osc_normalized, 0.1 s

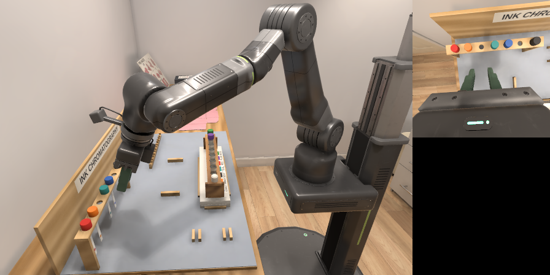R 667 297 183, 37 -2 -93, -1 -100 2, 29. Base. Camera 479 782 539, -2 -89 -46, -100 3 -3

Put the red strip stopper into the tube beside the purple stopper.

[0.078, 0.111, -0.007, 0.000, 0.000, 0.000, 0.46, 0.000, 0.000, 0.000]
